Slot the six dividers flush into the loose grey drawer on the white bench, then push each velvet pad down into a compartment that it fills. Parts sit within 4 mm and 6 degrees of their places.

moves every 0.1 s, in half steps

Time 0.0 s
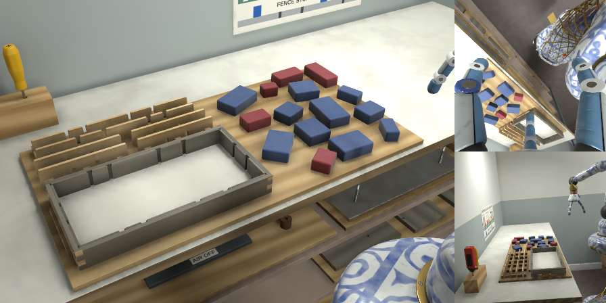C537 R604595415500600500438500422142t500418647i571541647m429541647e597507338

hold
B503502495
B510506482
B520512466
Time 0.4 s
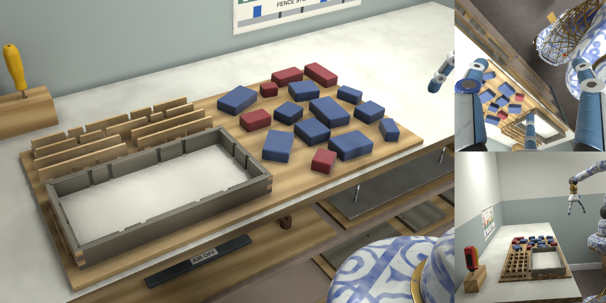C537 R604595415500600500435499424142t500418647i571541647m429541647e595507338

B529517452
B535520442
B538522436
B538522435
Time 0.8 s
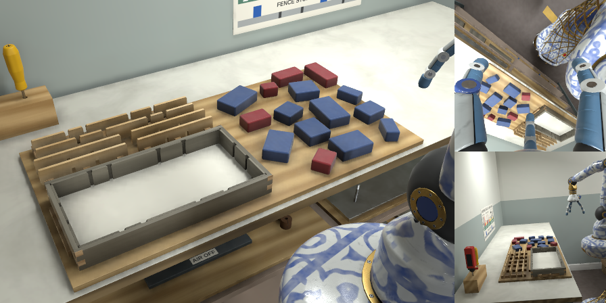C537 R601595415500600500424500435142t500418647i571541647m429541647e579507341

B536521439
B531518448
B523514462
B513508478
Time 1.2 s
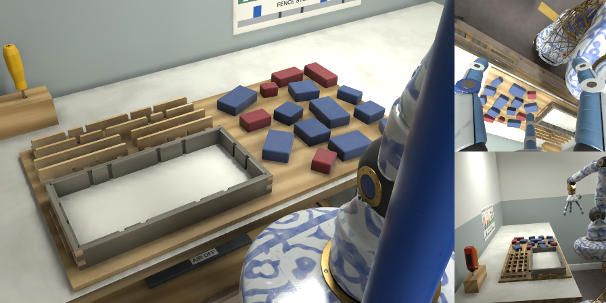C537 R598595417500600500414500448142t500418647i571541647m429541647e565507347

hold
hold
hold
hold
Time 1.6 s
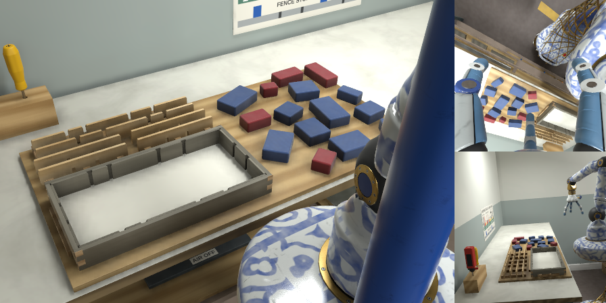C537 R598595416500600500414500449142t500418647i571541647m429541647e564507347

hold
hold
R485502505t500505500i496498500m504498500
R465504513500502500500t500510500i491495500m509495500
R443506521500506500500t500512500i490494500m510494500
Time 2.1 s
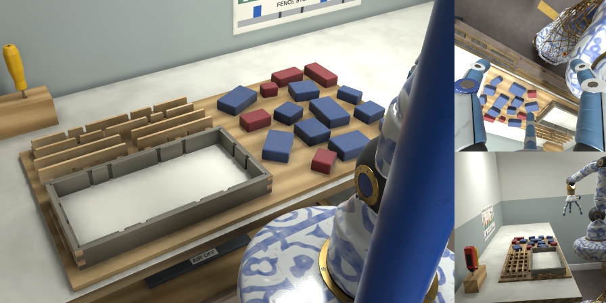C537 R594595418500600500413500450137t500423647i566538647m434538647e564507347

R425510528500508500500t500510500i491495500m509495500
R405512534500508500500t500507500i491495500m509495500
R392512539500510502500t500505500i491495500m509495500
R383514542502510502500t500505500i491495500m509495500
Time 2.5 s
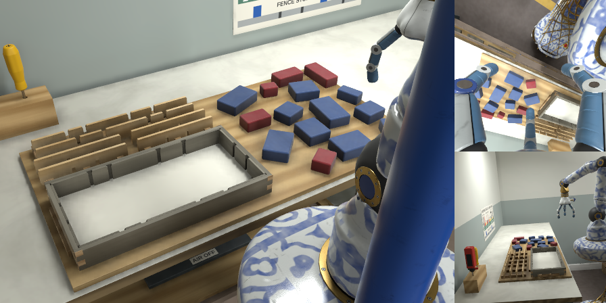C537 R574598424501600499410500456112t500434647i555532647m445532647e562507350

R381514543502512502500t500506500i491495500m509495500
R381514541502512502500t500507500i491494500m509494500
R383516544502510502500t500508500i491494500m509494500
R383516542502512502500t500508500i490494500m510494500
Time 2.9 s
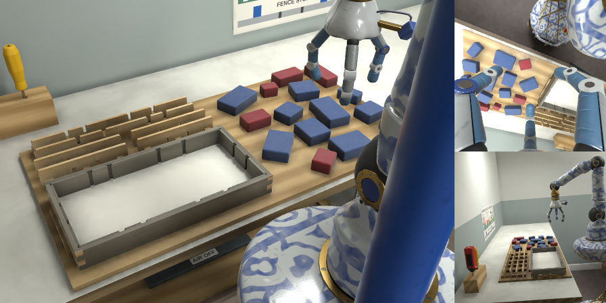C537 R548601433501600500407501464090t500443647i544525647m456525647e556506360

R381514543501512504500t500508500i490494500m510494500
R381514543501512504500t500508500i489494500m511494500
R381514543502512502500t500508500i489494500m511494500
R381514541502510502500t500511500i489494500m511494500
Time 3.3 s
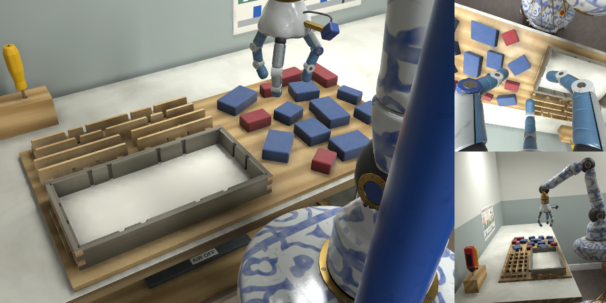C537 R522604442501600500404501473065t500452647i532518647m468518647e546508373

R383516542500510502500t500512499i488494499m512494499
R383518544500512502500t500513499i488493499m512493499
R381518545502512502500t500513500i490494500m510494500
R381518543504510503500t500512500i496497500m504497500
